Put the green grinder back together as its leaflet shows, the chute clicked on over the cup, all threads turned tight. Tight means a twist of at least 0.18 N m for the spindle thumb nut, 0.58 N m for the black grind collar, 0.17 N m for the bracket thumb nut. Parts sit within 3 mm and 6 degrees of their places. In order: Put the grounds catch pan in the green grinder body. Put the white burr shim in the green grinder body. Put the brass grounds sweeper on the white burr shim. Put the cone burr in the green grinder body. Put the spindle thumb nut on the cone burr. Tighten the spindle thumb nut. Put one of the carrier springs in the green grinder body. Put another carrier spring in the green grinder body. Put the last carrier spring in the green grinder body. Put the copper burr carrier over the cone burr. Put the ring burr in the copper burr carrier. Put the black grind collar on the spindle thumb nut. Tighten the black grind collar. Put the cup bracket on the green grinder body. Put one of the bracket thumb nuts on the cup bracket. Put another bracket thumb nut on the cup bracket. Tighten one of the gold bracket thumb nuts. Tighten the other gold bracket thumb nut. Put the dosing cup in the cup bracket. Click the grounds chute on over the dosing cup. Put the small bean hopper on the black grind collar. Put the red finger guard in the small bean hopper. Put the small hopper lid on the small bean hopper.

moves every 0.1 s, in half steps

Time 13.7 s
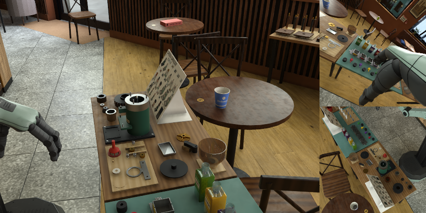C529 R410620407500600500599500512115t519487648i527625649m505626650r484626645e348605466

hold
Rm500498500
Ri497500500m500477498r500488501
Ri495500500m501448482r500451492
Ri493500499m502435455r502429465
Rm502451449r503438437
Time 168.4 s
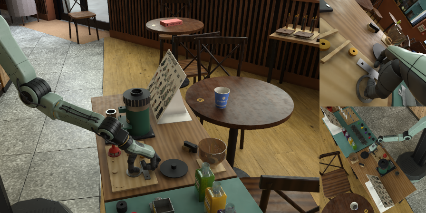C529 R477720502504599486597500524025t522526629i522587630m508552590r486548580e370639527

hold
hold
Rt500503500i500497501
Rt500505500i500496501
Ri500496501
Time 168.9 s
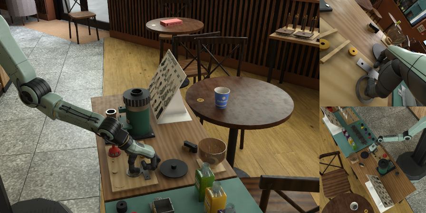C529 R477720502504599486597499524020t522529629i523584630m508552590r486548580e370639527

Ri500496501
Rt500497500i500496501
Ri500495500
Ri500495500
Ri500495500
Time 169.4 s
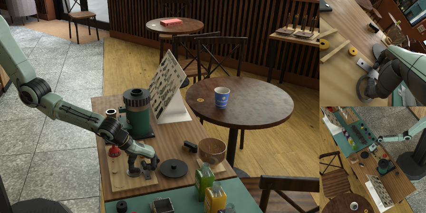C529 R477720502504599486597499524019t522527629i523579630m508552590r486548580e370639527

Ri500500501
Rt500503499i500499499m500500499r500500499
Rt500504499i500499499m500500497r500500497
Rt501504499i501497499m500500496r500500496
Rt500503500i500497500m500500496
Rt500503499i500496499m500500497r500501497
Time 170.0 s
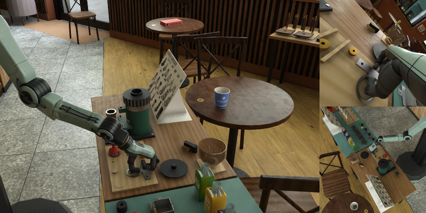C529 R477720502504599486597500524016t523530629i524578629m508553586r486549576e370639527

R499496502t500504499i501495499m500500497r500501497
R500486500t500505498i501494498m500500497
R502464497500492500500t500505498i501493498m500500497r500501497
R499442490502480501500t499506497i501491497m500500497
R499430481502466501500
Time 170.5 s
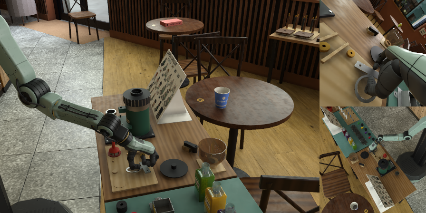C529 R477713501504599487595500531015t523531629i523578631m508553581r486550572e369639527

R501424475503454502500t500507496i502490496m500501498r500500498
R501422470503446502500
R500420468503442502500t500508496i502489495m500501498r500501498
R498418467502440501500
R500418468502440501500t499509496i502488495m500500498r500501498
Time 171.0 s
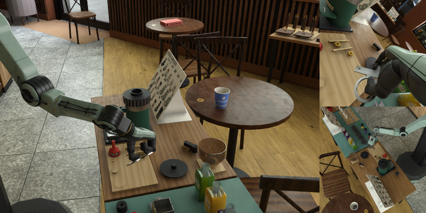C529 R477692493510599491568500573015t523531630i523578631m508554578r486551570e379630514

R499420469502442501500
R499418469500442500500
R499420469500444500500m500500498r500500499
R500424472500448500500
R499448478500458500500
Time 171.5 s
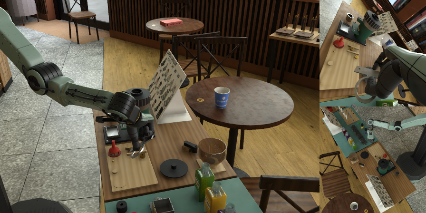C529 R477672485514599497522499598015t523531630i524578631m508554576r486551568e394611501

R498482487500476500500
R498502496499490502500
R500504500
hold
hold
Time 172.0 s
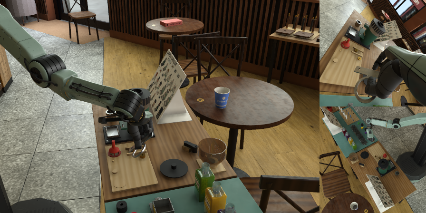C529 R476670484514599499510500599015t523531630i524578631m508554576r486551568e398604499

hold
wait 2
R500504500e500506500
R500516500e500516500
R500528500e500528500
R500536500e500538500
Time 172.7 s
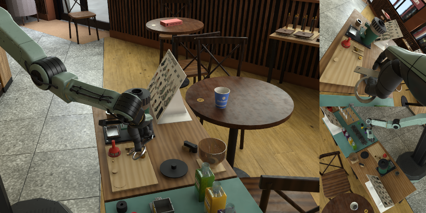C529 R476674484514599499511500599015t523531630i524578631m508554576r486551568e398607499

R500546500e500540500
R500550500e501538498
R500544500e501538498
R500540500e500540500
R499538502e500542500
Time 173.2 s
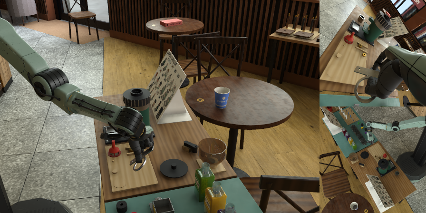C529 R476687484514599499511500599015t523531630i524578631m508554576r486551568e398618499

R499536502e500542500
R500538500e500540500
R498540499e500540500
R498536499e500540500
R500536500e500540500
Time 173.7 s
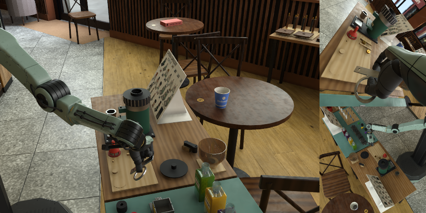C529 R476697484514599499511500599015t523531630i524578631m508554576r486551568e398629499

R500538500e500540500
R499538502e500540500
R499534502e500538500
R500534500e500536500
R500536500e501536498
